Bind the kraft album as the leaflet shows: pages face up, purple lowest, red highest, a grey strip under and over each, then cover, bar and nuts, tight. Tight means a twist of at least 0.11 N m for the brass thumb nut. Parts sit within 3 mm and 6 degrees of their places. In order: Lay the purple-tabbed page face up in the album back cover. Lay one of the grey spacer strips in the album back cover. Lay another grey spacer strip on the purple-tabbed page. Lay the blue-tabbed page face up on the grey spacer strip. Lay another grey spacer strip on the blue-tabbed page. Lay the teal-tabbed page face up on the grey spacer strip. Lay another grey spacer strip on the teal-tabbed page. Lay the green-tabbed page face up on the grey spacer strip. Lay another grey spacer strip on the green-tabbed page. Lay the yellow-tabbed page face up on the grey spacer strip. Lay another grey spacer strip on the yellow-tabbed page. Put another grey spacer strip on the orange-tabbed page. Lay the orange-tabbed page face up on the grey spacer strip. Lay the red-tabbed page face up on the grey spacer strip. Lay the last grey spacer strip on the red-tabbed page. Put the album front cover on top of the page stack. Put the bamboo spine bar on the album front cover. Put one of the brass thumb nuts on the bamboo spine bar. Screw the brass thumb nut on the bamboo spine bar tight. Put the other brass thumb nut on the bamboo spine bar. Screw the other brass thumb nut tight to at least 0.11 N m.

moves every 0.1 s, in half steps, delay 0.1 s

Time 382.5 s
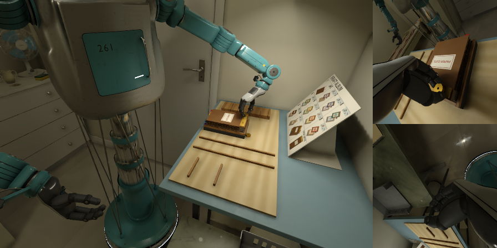C531 R439604324600502496498600504024t515527624i521567625m505566625e351520324 L574610460500600500587500549019t515472624i524439625m506437626e539527483

L500500500500434500500t500502500i500497500m500498499
L500500500500416500500t500503500i500496500m500497500
L499500502500402500500t500503500i500493500m500495500
L500498500498390499500i500495500
L500498500498386499500t501501500m500498500
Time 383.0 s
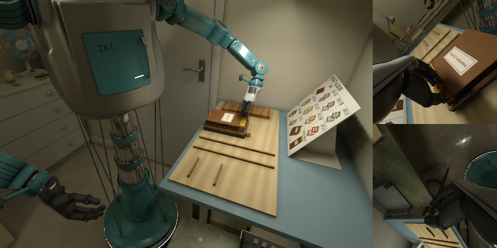C531 R440604324600502496498600504024t515527624i521567625m505566625e351520324 L574610460500600501525499597029t514476624i524431625m506431625e534517506

L498500499498384499500
L498500499498386499500
L501500498498390499500
L503500499498392499500
L503500499500388500500
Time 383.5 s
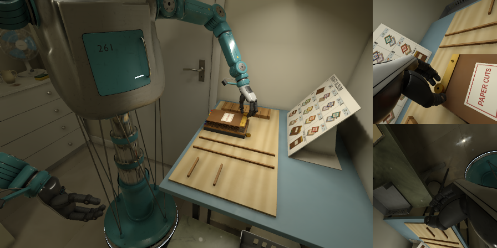C531 R439604324600502496498600504024t515527624i521567625m505566625e351520324 L574610459500600500439501579030t515476624i524431625m506431625e532505513

L499502502502386501500
L499502502502386501500
L500502500500386500500
L500500500501384498500
L501500498501388498500e503572454
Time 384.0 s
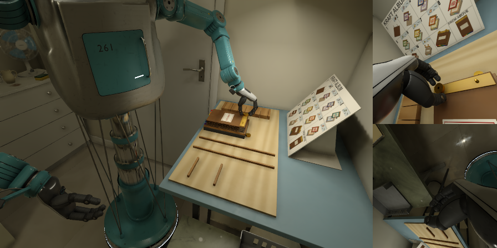C531 R440604324600502496498600504024t515527624i521567625m505566625e351520324 L574610460500600499402500478030t515476624i524431625m506431625e532516509

L501500498501394498500
L502500496502406501500
L501500498502422501500
L503500499501442498500
L503502499501462498500
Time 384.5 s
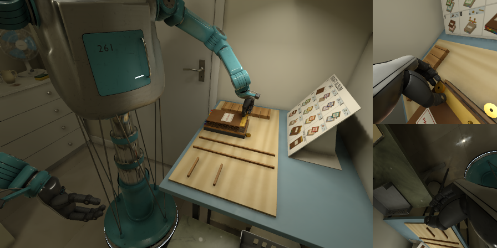C531 R440604324600502496498600504024t515527624i521567625m505566625e351520324 L574610460500600500446500416030t515476624i524431625m506431625e533529498

L500502500500480500500
L500500500500492500500
hold
hold
Lt500498500i500502500m500503500
Lt500495500i500505500m500505500
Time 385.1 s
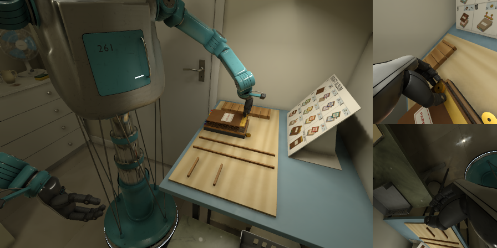C531 R439604324600502496498600504024t515527624i521567625m505566625e351520324 L574610460500600500454500411030t515476624i524431625m506431625e532531496

Lt500495500m500505500
Lt500496500i500505500m500505500
Lt500501500i500505500m500505500
L503500499i500505500m500505500
Lt500498500i499500500m500501500
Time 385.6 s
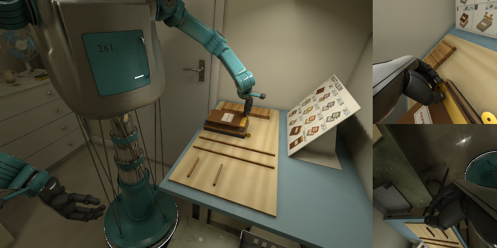C531 R440604324600502496498600504024t515527624i521567625m505566625e351520324 L574610460500600500454500411020t515473624i524438626m506438626e532531496

Lt501493499i499501500m500502499
Lt501488498i499502499m500503498
L500500500t501488497i499504498m500505497
Lt501490497
L500500500500506500500t501489497i499506499m500507498
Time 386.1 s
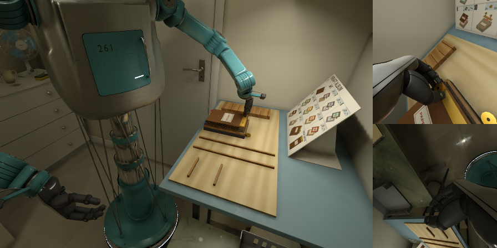C531 R440604324600502496498600504024t515527624i521567625m505566625e351520324 L574610459500600500453500412017t515471624i523438625m506438625e532531496

L500500500500512500500
L500500500500526500500
L500500500500540500500
L500500500500556500500
L500500500500568500500
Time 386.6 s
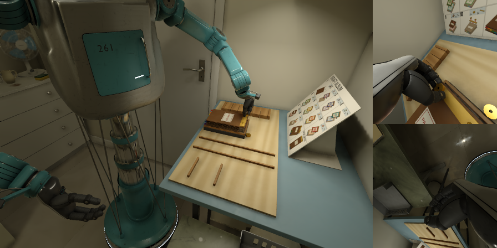C531 R439604324600502496498600504024t515527624i521567625m505566625e351520324 L574610460500600500435500424017t516471624i524438626m507439626e532528499

L500500500500582500500
L500500500500590500500
L500500500500594500500
L500500500499596502500
L500500500499598502500t499489497
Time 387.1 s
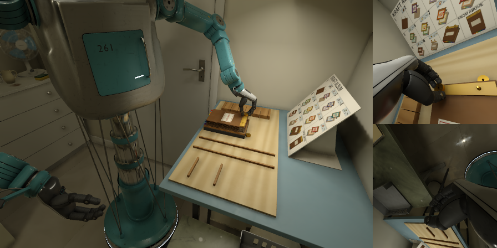C531 R439604324600502496498600504024t515527624i521567625m505566625e351520324 L574610460501600501400501491017t516471624i524438626m507439626e532516509

L500500500499596502500
L498500499500596500500
L498500499498596499500
L498500499499596502500
L498500499499596502500
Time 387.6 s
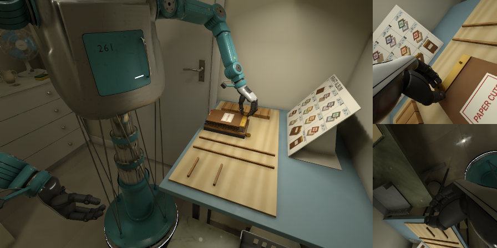C531 R440604324600502496498600504024t515527624i521567625m505566625e351520324 L574610460501600500429500571017t516471624i524438626m507439626e532505513

L500500500499596502500
L499500502499596502500
L499500502501596503500
L497500501502596501500
L498500499502596501500
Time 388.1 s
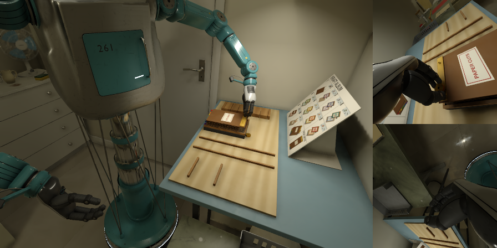C531 R439604324600502496498600504024t515527624i521567625m505566625e351520324 L574610460500600500509500600017t516471624i524438626m507439626e534512509

L500500500502594501500
L500500500501588503500
L499500502501580503500
L499500502500566500500
L500500500500552500500
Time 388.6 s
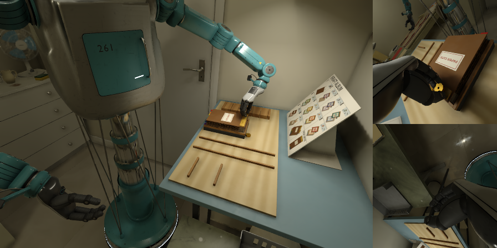C531 R440604323600502496498600504024t515527624i521567625m505566625e351520324 L574610460500600499580500560017t515471624i524438626m507439626e539525488

L500500500502536501500
L500500500503522499500
L500500500501512498500
hold
L500500500
